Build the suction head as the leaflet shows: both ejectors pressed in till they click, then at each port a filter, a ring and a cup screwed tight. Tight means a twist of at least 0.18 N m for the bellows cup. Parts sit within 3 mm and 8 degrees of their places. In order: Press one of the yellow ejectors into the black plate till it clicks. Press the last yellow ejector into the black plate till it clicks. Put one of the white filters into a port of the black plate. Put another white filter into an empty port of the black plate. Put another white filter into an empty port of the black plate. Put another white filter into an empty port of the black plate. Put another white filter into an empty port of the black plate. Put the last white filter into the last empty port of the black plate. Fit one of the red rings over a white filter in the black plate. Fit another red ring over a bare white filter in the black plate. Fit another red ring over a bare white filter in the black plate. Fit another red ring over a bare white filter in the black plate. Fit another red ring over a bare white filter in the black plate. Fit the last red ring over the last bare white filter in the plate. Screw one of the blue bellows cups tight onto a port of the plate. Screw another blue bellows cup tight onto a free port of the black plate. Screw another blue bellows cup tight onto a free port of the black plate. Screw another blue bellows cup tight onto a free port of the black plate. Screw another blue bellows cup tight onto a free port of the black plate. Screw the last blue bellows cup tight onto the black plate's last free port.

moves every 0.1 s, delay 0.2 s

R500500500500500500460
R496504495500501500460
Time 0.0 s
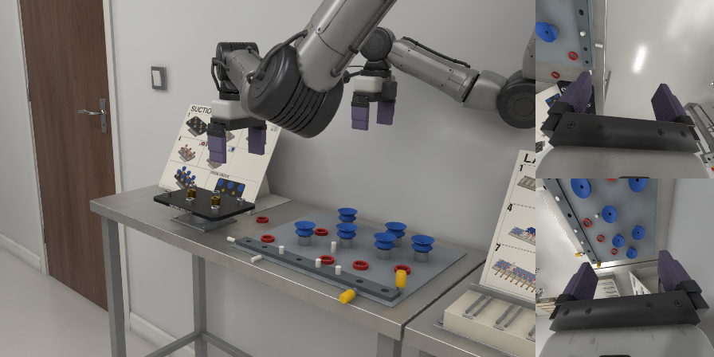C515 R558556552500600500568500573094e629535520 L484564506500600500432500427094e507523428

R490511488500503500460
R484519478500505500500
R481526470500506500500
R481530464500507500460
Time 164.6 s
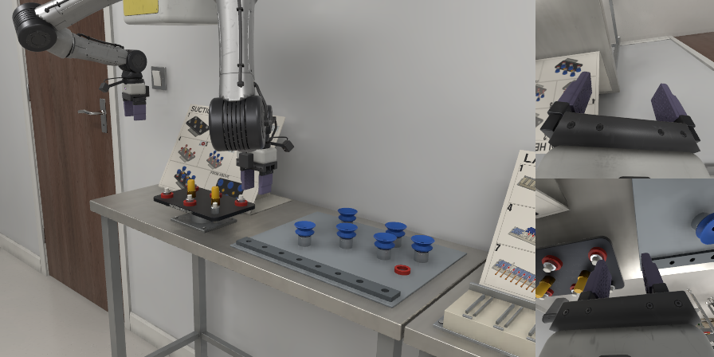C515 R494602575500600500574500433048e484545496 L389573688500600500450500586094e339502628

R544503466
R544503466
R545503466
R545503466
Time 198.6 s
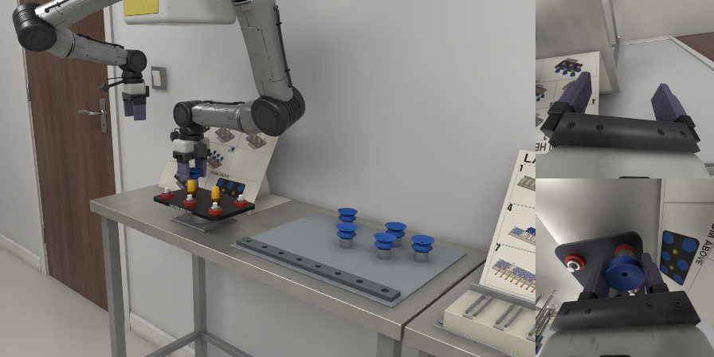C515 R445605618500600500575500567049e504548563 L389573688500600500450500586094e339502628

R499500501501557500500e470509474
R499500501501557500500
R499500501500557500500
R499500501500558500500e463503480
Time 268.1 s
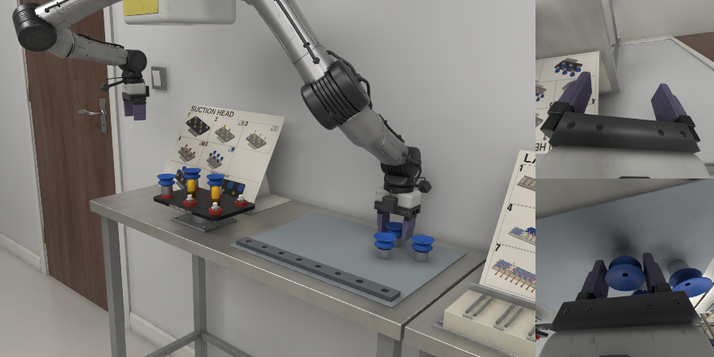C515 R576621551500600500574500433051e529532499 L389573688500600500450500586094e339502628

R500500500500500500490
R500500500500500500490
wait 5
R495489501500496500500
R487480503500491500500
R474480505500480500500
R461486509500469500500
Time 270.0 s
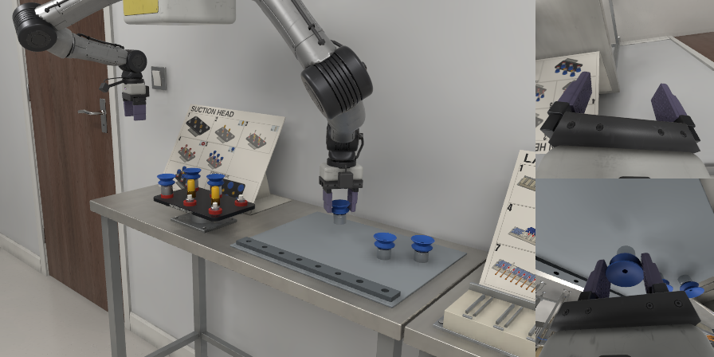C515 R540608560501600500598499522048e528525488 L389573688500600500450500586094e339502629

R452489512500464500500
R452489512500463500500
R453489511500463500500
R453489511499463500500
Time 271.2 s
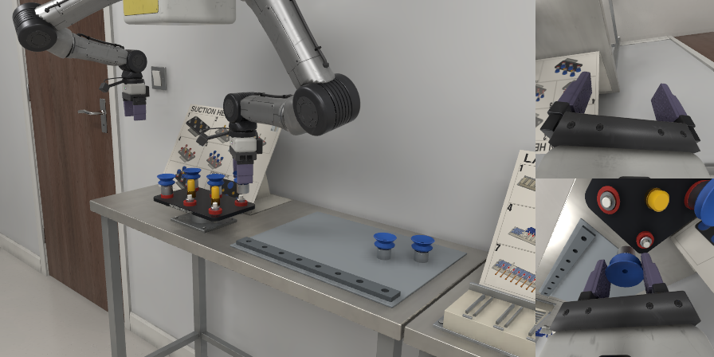C515 R480594576500600500472500596048e526538509 L389573688500600500450500586094e339502628

R454491511499463501500
R456494510499464500500
R463504509500470500500
R471515507500478500500
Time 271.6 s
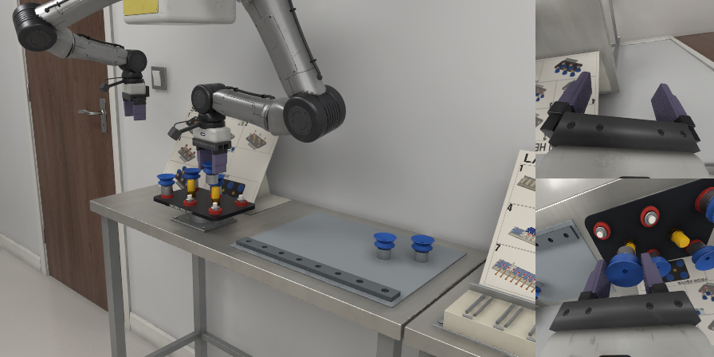C515 R461589581500600500426500568048e522545527 L389573688500600500450500586094e339502628

R483521504500488501500
R492521502500496501500
R499515500
R500508500
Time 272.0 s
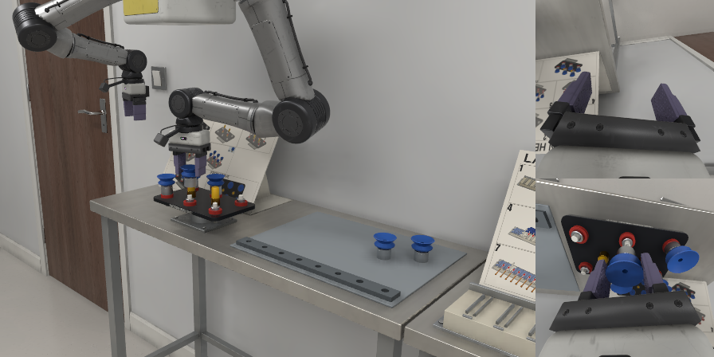C515 R448594585500600500408500539048e516548540 L389573688500600500450500586094e339502628

R500503500
R500501500
hold
hold
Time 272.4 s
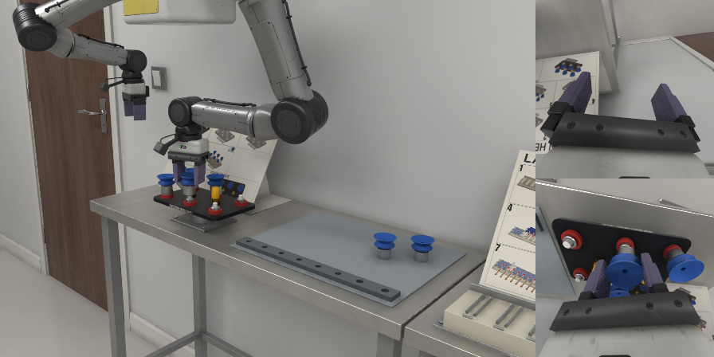C515 R448599585500600500408500539048e516548539 L389573688500600500450500586094e339502628

R500500500500500497500
R501500501500500494500
R500499501
R500500500
R500505499
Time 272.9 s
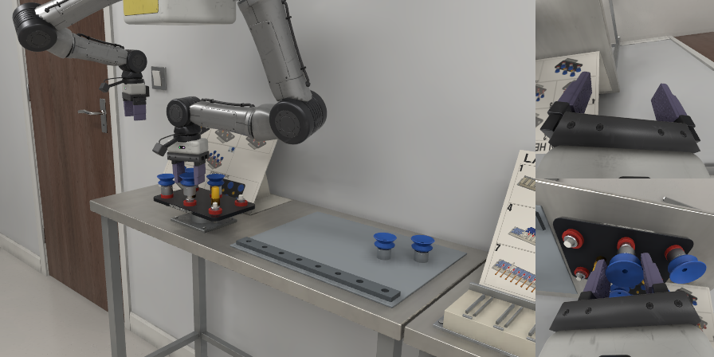C515 R448599585504600500408504539048e515548540 L389573688500600500450500586094e339502628

R500509500
R500510500
R500508500500504500500
R500504500499524500500
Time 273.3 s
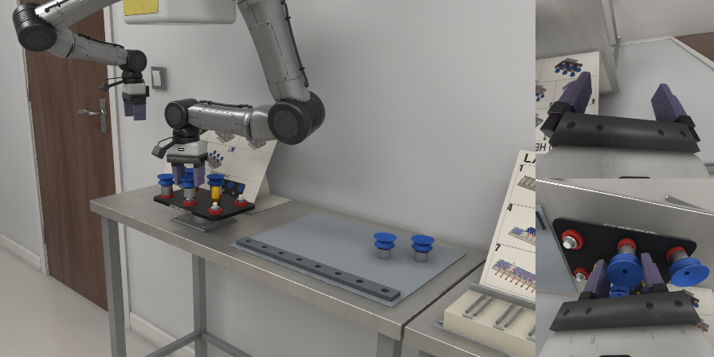C515 R448601585505600500408505539048e514549540 L389573688500600500450500586094e339502628

R500502500500546500500
R500502500500558500500
R500502500499560500500
R500502500500561500500
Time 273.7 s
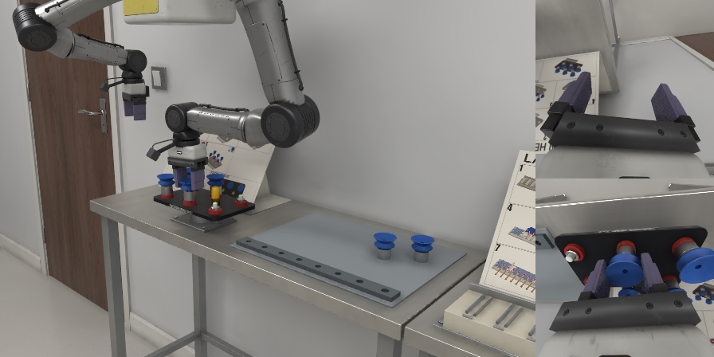C515 R448602585505600498426505567048e509550534 L389573688500600500450500586094e339502628

R500502500500561500500
R500502500500561500500
R500502500500560500500
R500502501500560500500
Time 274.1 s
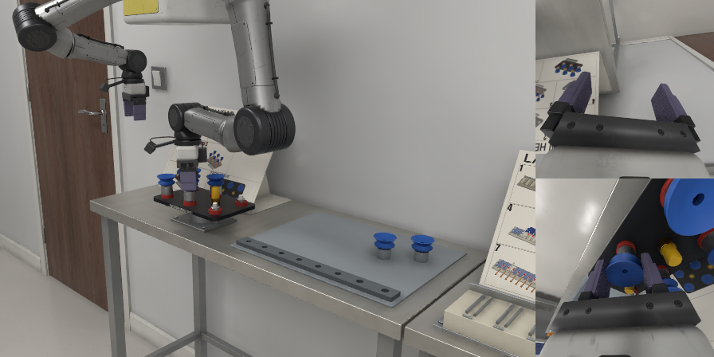C515 R448602585501600495503505600048e495552520 L389573688500600500450500586094e339502628

R500501501500561500500
R500501501500561501500
R500501501500560501500
R500501501500560500500
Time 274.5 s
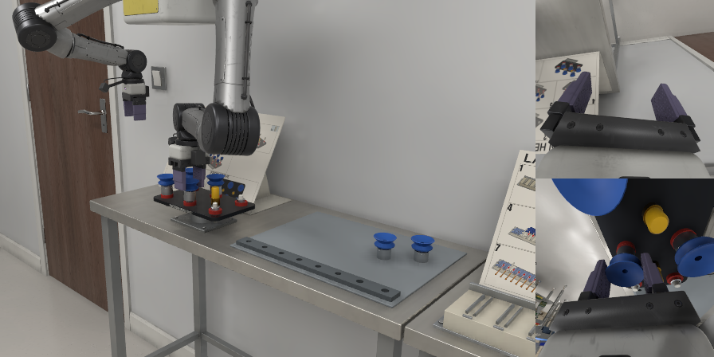C515 R447602585497600496579505561048e477551510 L389573688500600500450500586094e339502628

R500501501500560500500
R501501501500560501500
R501501501500560500500e453482496
R501501501500560500500
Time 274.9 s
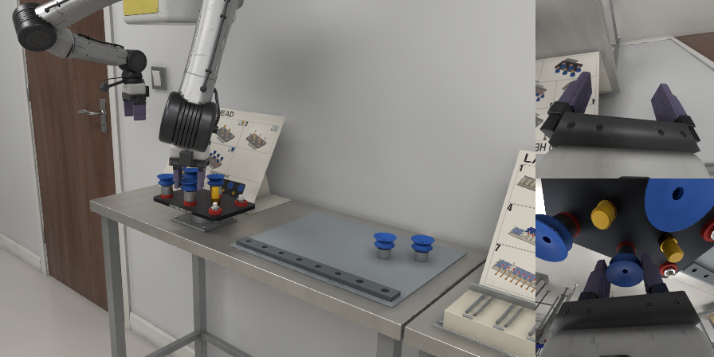C515 R447602585495600500598505479048e457545504 L389573688500600500450500586094e339502628

R501501501501560500500
R501501501501560500500
R501501500500560500500e451473516
R501501500500560500500
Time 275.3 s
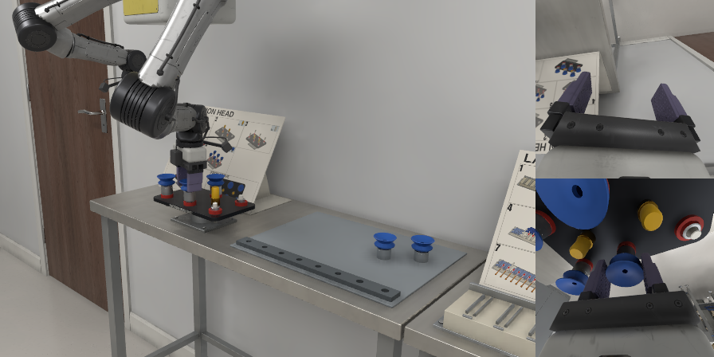C515 R448603585497600504547505412048e437537505 L389573688500600500450500586094e339502628

R501502500501556500513
R501502500501535500500
R501501500500513501500
hold
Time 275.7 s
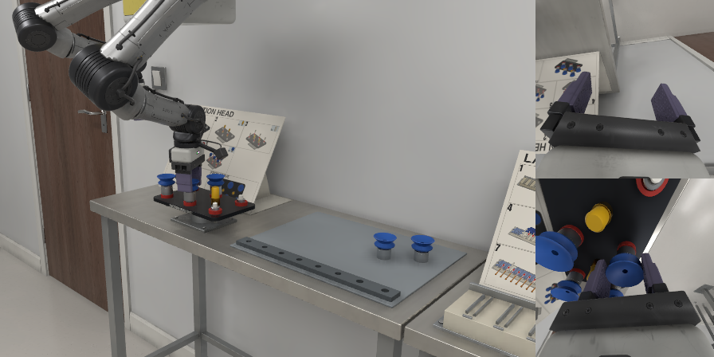C515 R448603585501600505464505407048e416525514 L389573688500600500450500586094e339502628

R500501500501500500500
hold
hold
hold
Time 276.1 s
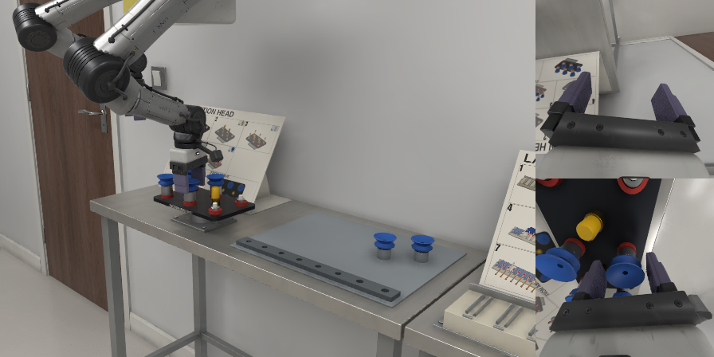C515 R448603585501600505453505412061e414523516 L389573688500600500450500586094e339502628

R500502501497475500500e519517491
R499505501494451500500
R501505500495440499500
R500502500498439500500e548528481
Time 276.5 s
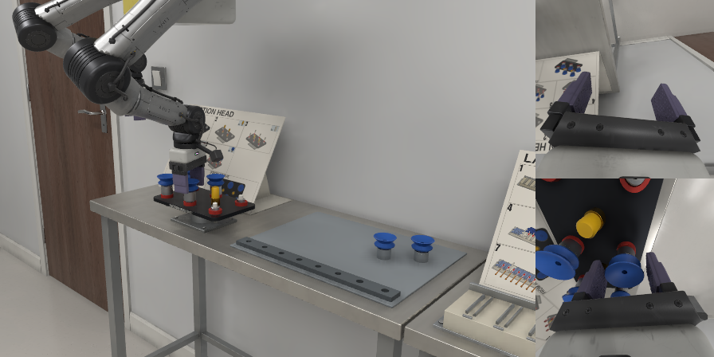C515 R447603585501600504464504407061e417525515 L389573688500600500450500586094e339502629

R500500499500440501500
R501500500500440501500
R500500500500440500500
R500501500500440500500e553520497
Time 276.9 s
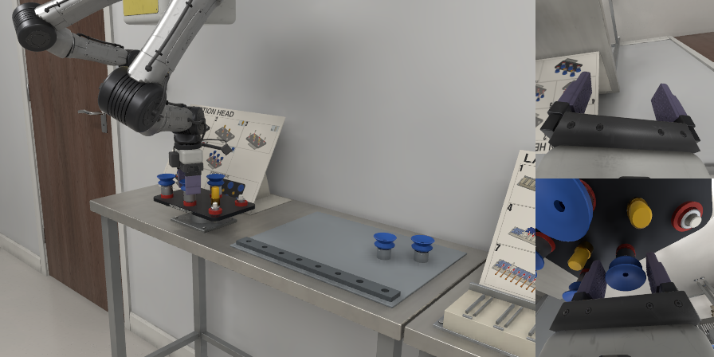C515 R448604585500600500549500413061e436537507 L389573688500600500450500586094e339502628

R500501500500440500500
R501500501500440500500
R500500500499440501500
R500500500499440501500
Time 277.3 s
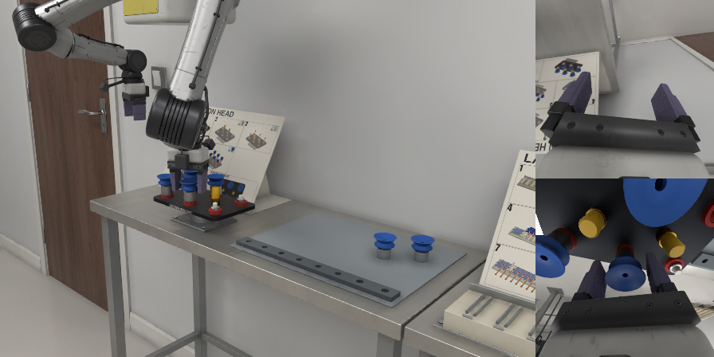C515 R448604585501600500598499483061e457545505 L389573688500600500450500586094e339502628

R501500500500440501500
R500500500500440500500
R500500501500440500500
R500500501500444501460
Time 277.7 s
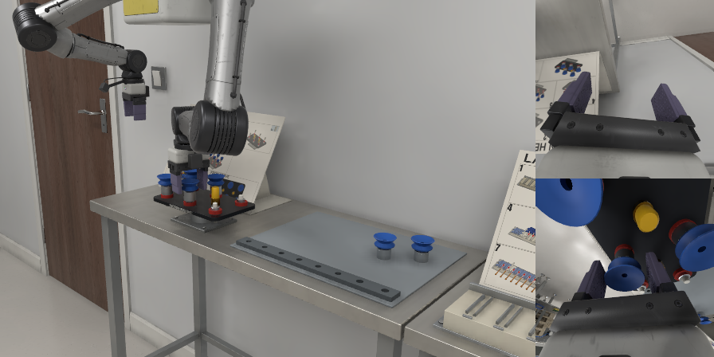C515 R448604585500600500576500565061e477550509 L389573688500600500450500586094e339502628

R501500500500464501460
R500500499500486500460
hold
hold
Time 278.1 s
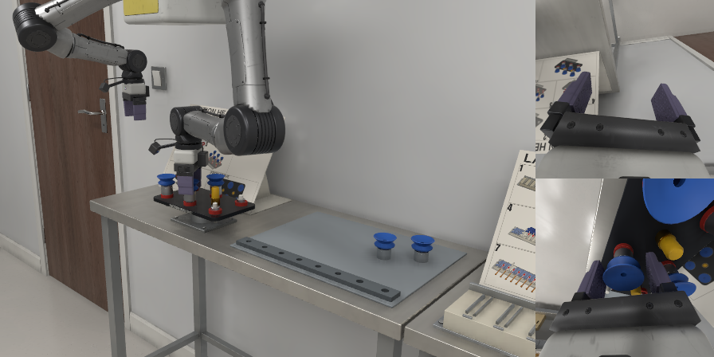C515 R448604585500600500512500599061e492552516 L389573688500600500450500586094e339502628

hold
hold
R500500501500501500460
R500500501500500500490
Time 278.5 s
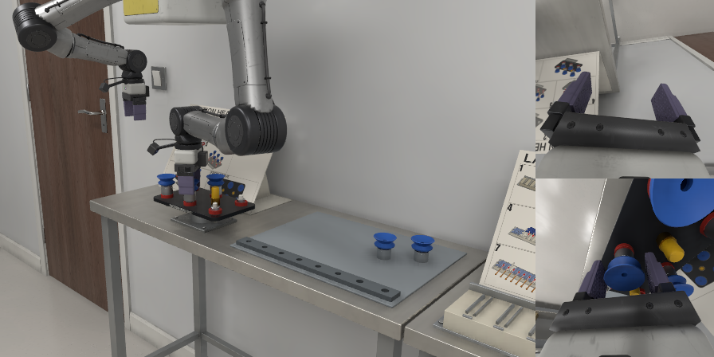C515 R448604585500600500510500600054e492552516 L389573688500600500450500586094e339502628

R500500501500500500490
R500500501500504500490
R500500501500525500500
R500500501500547500500e470499483
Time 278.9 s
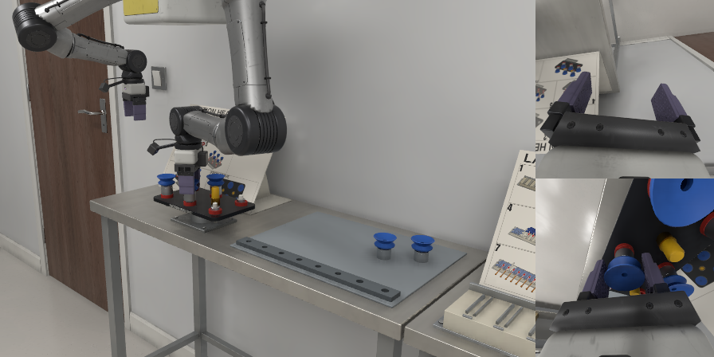C515 R448604585500600500510500600050e492552517 L389573688500600500450500586094e339502628

R500500501500559500500
R500500501500560501500
R500500501500561501500
R500500501500561500500
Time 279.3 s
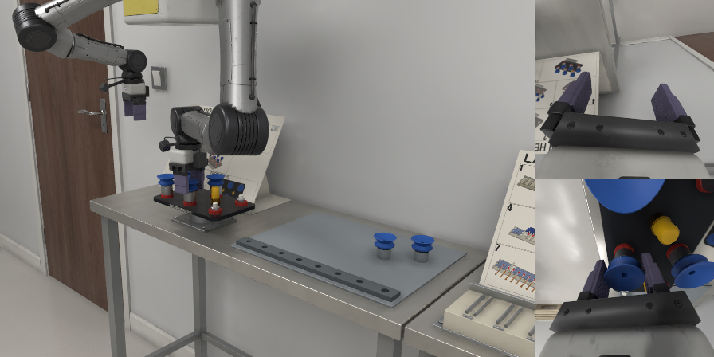C515 R448604585500600500561500579050e481551511 L389573688500600500450500586094e339502628

R500500501500561500500
R500500502500560500500
R500500502500560500500e453485498
R500500502500560500500
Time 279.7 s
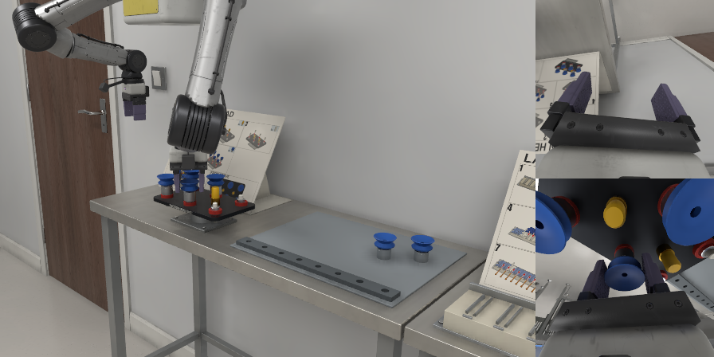C515 R448604585500600500600500502050e461547505 L389573688500600500450500586094e339502628

R500500502500560500500
R500500502500561500500
R500500502501560500500e453476514
R500500501501560500500
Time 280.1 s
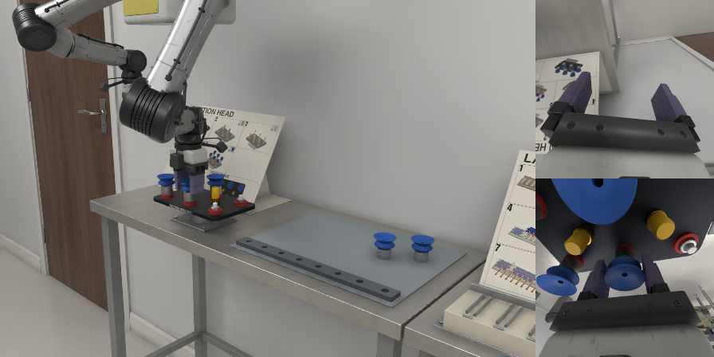C515 R448604585500600500565500424050e440539506 L389573688500600500450500586094e339502628

R500500501500560500500
R500500501500561500500e462475524
R500500501500560500500e479486515
R500500501500560500500e495496504
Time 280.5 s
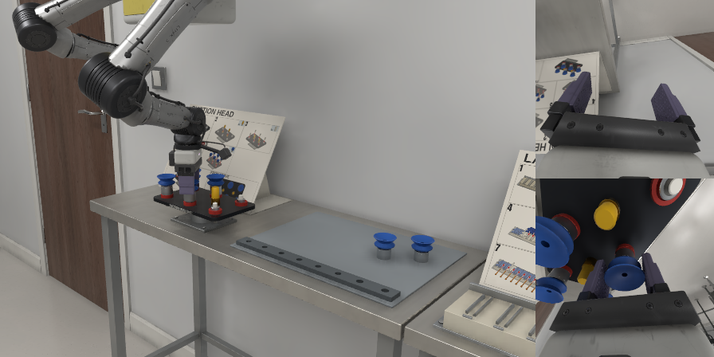C515 R448605585500600500482500402050e420528514 L389573688500600500450500586094e339502628

R500500501500560500500e500500500
R500500501500560500500e499499500
R500500500500560500500e498499501
R500500500500557500511e498498501
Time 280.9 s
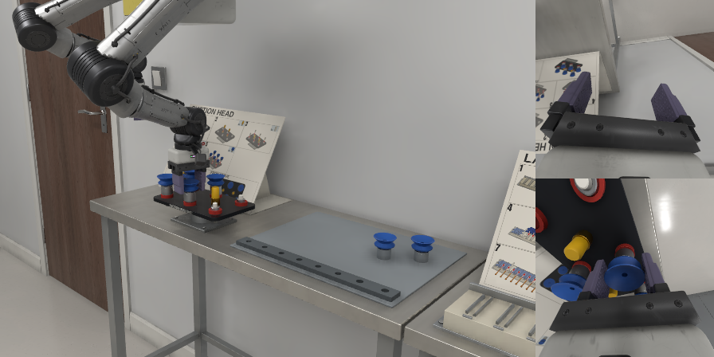C515 R448605585500600500413500451050e415525518 L389573688500600500450500586094e339502628

R500500500500536499500
R500500500500514500500e499499501
R500500500500502500500
hold
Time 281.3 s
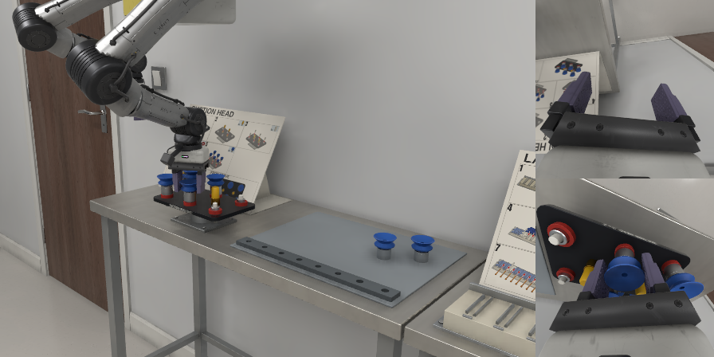C515 R448605585500600500403500523050e414524519 L389573688500600500450500586094e339502628

hold
hold
hold
R500500500500476500500
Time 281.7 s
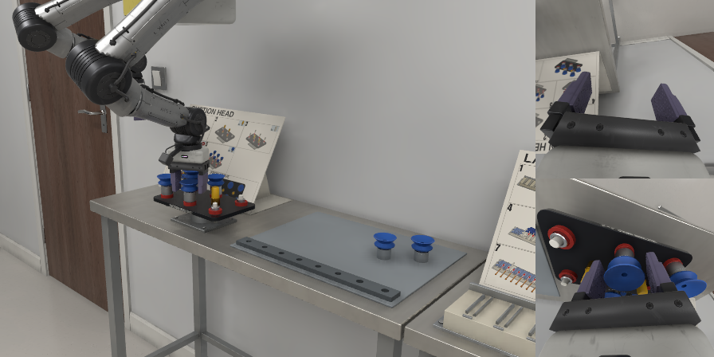C515 R448605585500600500403500525061e414524519 L389573688500600500450500586094e339502628

R500500500500451500500e534524476
R501500499500440500500
R501500500500439500500e548528477
R500500501500440500500
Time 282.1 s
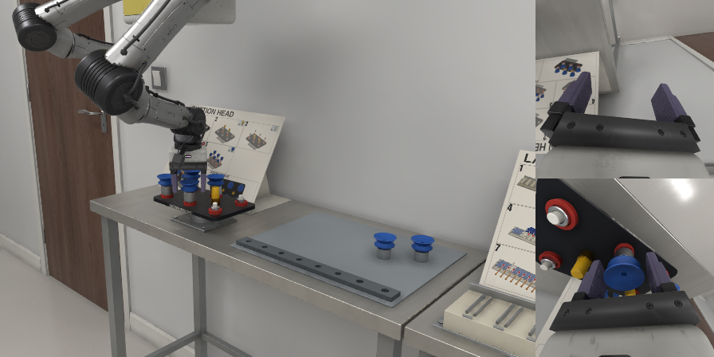C515 R448605585500600500402500480061e421529514 L389573688500600500450500586094e339502628

R501500500500440500500e551524487
R500500500500440501500
R500500500500439501500e552520496
R500500500500440501500
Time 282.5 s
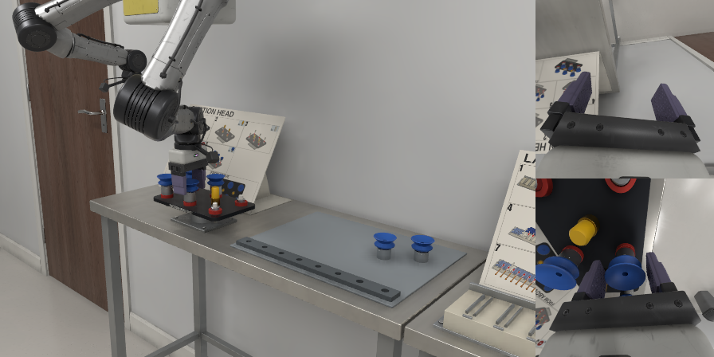C515 R448604585501600500453500412061e440539506 L389573688500600500450500586094e339502629

R501501500500440500500
R500500500500440500500e549514509
R500500501500440500500
R501500500499440501500
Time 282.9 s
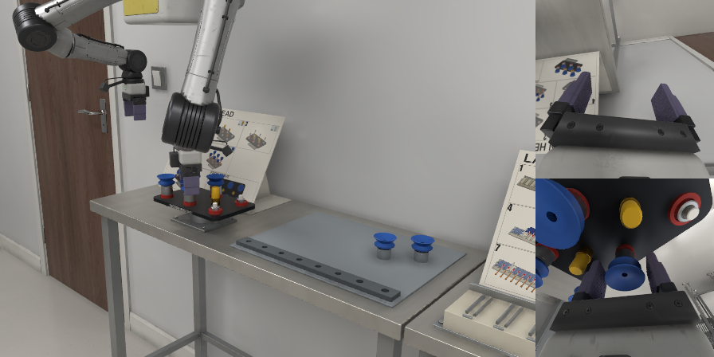C515 R448605585501600500539500408061e461547505 L389573688500600500450500586094e339502628

R500500500499440501500e546507519
R500500501500440500500
R500500501500440500500
R499500500500440501500e541502527
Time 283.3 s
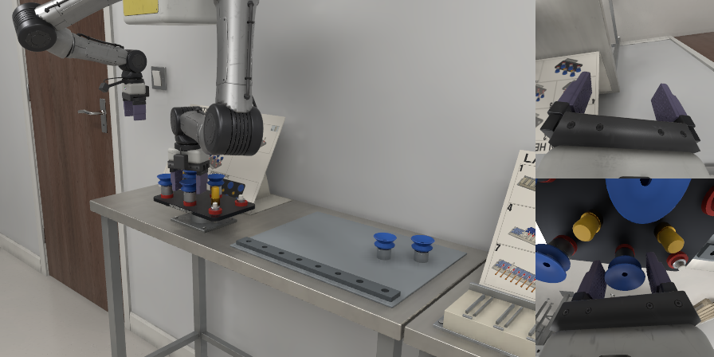C515 R448604585500600500596500472061e481551511 L389573688500600500450500586094e339502628

R500500500500440501500
R501500501500440500500
R499500501499440500500
R499500501499440500500e534493540
